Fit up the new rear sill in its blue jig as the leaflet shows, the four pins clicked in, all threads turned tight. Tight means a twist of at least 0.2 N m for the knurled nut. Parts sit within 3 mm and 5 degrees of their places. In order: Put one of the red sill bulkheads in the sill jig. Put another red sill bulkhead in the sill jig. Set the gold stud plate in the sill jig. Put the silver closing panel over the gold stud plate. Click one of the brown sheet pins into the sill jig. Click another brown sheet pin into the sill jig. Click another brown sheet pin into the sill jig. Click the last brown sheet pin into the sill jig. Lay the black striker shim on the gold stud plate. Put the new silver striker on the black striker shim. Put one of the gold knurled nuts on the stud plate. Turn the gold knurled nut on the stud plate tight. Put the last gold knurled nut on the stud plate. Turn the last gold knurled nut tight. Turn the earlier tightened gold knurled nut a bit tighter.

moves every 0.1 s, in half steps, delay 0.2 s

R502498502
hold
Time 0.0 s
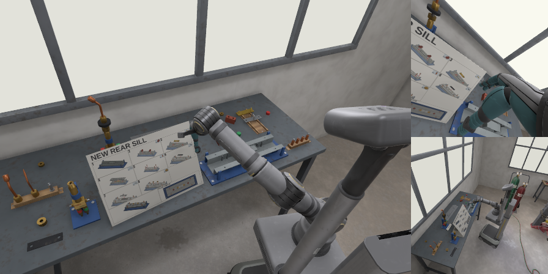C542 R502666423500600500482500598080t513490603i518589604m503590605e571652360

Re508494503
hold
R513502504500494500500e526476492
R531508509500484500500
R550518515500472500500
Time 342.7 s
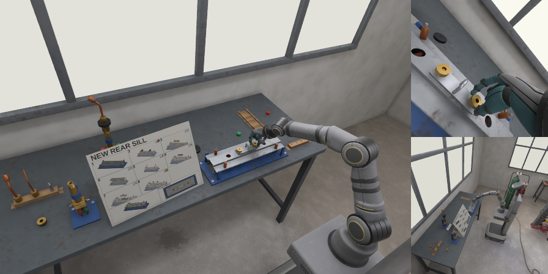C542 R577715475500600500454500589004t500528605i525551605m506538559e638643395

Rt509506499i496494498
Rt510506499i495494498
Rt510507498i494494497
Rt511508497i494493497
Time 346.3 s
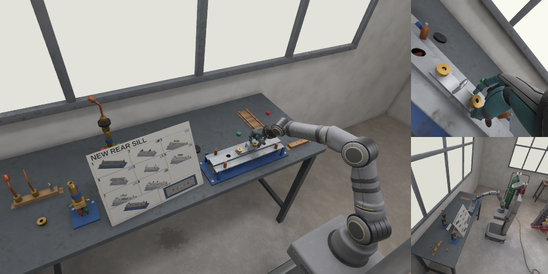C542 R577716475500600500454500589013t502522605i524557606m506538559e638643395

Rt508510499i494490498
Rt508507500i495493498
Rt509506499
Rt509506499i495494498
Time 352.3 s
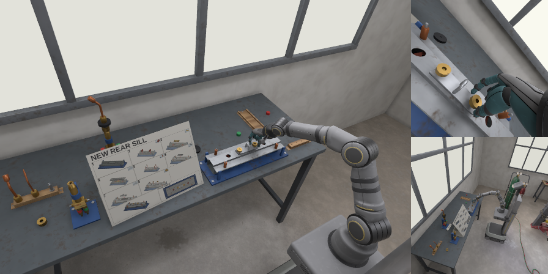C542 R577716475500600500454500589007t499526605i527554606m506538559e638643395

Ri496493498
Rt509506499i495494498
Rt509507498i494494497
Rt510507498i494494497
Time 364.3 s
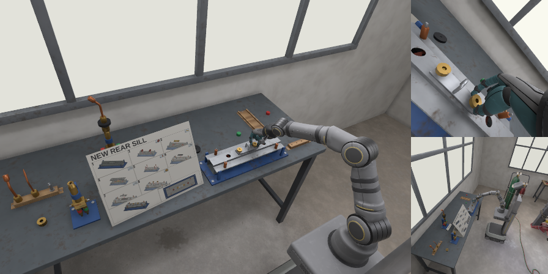C542 R577716475500600500454500589004t502527605i524551606m506538559e638643395

Rt511507498i494493497
Rt511508498i494493497
Rt510509497i495491497
Rt509510497
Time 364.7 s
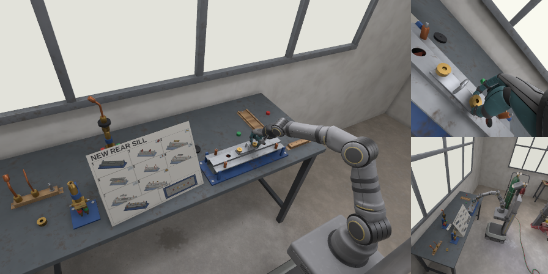C542 R577716475500600500454500589009t506524605i518555606m506538559e638644395

Rt505501500i497500500
Rt503498500i499503500
Rt502497500i499504500
Rt498497499i502503499
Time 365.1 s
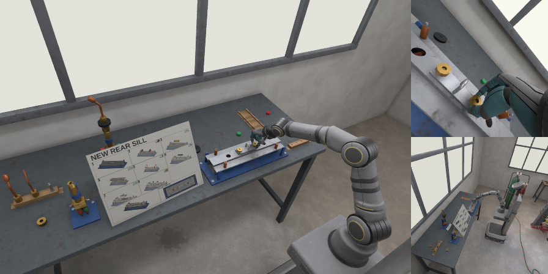C542 R577716475500600500454500589012t513522605i513557606m506538559e638644395

Rt492499500i507501500
Rt487503500i512497500
Rt487506500i513494500
Rt492508500i508493500
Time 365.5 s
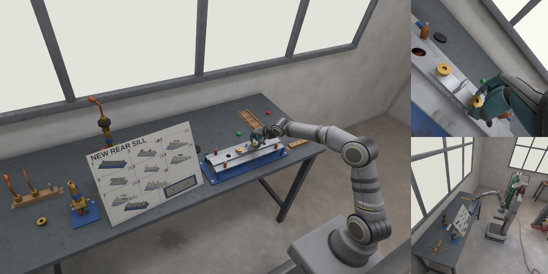C542 R577716475500600500454500589016t509520605i517560605m506538559e638643395

Rt500509499i501492499
Rt506511499i495490498
Rt508510499i494490498
Rt509507499i496493498
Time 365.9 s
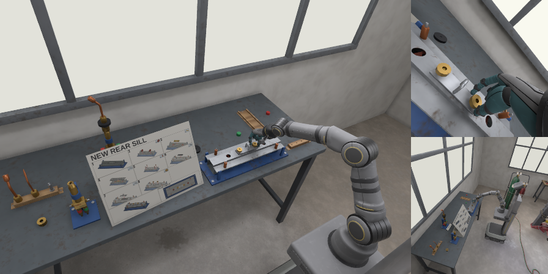C542 R577716475500600500454500589004t500528605i526552605m506538559e638643395

Ri496493498
Rt509506499i495494498
Rt510507498i494494497
Rt511507498i494494497
R502500501t511508498i494493497
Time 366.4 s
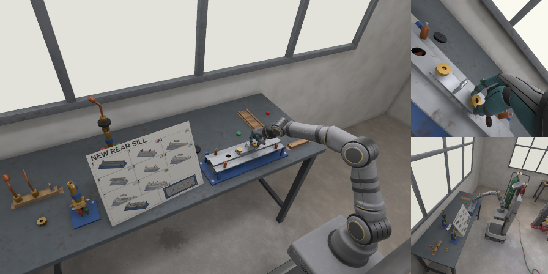C542 R577716475500600500454500589005t502527605i523552606m506538559e638643395

Rt510509497i495492497
Rt509510497i496491497
Rt508511497
Rt504499500i498501500
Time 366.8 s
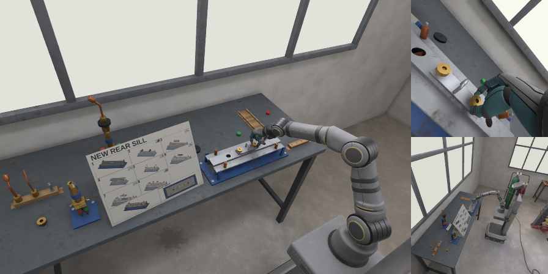C542 R577716475500600500454500589010t509524605i516555606m506538559e638644395

Rt502497500i499504500
Rt500497500i500504500
Rt495498500i505502500
Rt489501500i511499500
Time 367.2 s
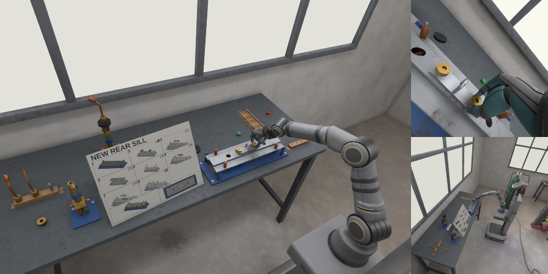C542 R577716475500600500454500589013t514522605i513558605m506538559e638644395

Rt486505500i513495500
Rt489507500i510493500
Rt496508499i503492499
Rt504510499i497491498
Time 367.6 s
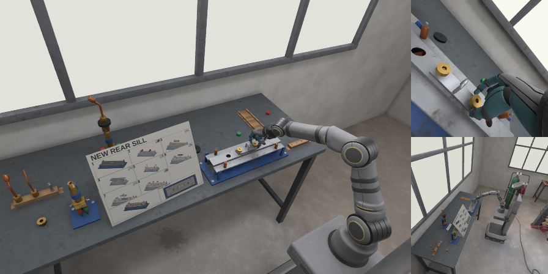C542 R577716475500600500454500589014t504521605i522558606m506538559e638644395

Rt508511499i494490498
Rt509507499
Ri496493498
Rt509506499i496493498
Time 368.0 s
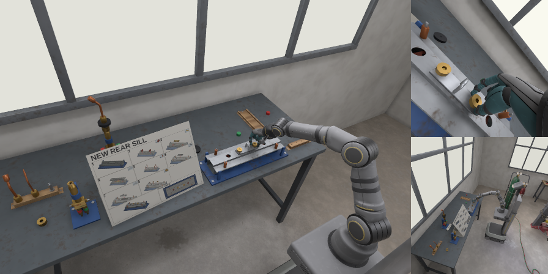C542 R577716475500600500455500589004t501528605i525551605m506538559e638644395

Rt510507498i495493497
Rt510507498i494494497
Rt511508498i494493497
Rt511509498i494492497
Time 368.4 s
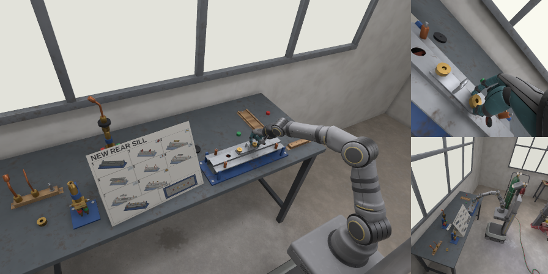C542 R577716475500600500454500589006t503526605i523552606m506538559e638644395

Ri495491497
Rt509510497
Rt504500499i497500500
Rt503498499i498503500
